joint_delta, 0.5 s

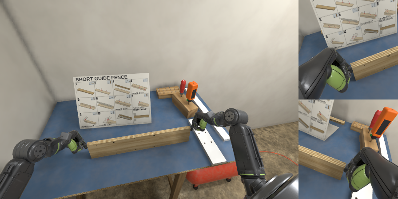R joints -3 27 36 104 52 -80 2, 408 -444 889, 12 39 -91, 96 -28 0, 0, tips 21 44 80, 18 46 124, 6 44 74, -10 40 66, -22 38 60. L joints 36 22 -37 88 47 -62 26, 550 56 886, -12 -41 -91, -96 27 1, 0, tips 21 -44 80, 18 -45 124, 6 -44 75, -10 -40 67, -22 -38 60. Torso joints 469. Base. Camera 98 -41 1450, 69 -35 -63, -45 -89 0

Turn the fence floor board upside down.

R580505445399476534476500t500500500i500501500m500500500r500499500l500500500 L549439488353519550435500t500500500i499496501m500500501r500500500l499500500
